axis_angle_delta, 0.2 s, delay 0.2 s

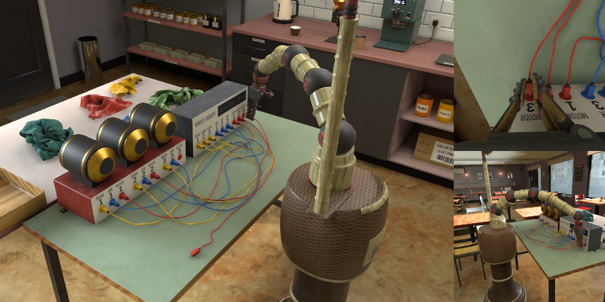R 718 -452 69, 18 2 -98, -8 100 0, 13. Base. Camera -507 1333 1135, 53 -68 -51, -78 -62 1

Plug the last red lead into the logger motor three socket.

position: 0.3 0.0 -0.1; rotation: 0.41 0.83 0.37 0.2; gripper: 0.0
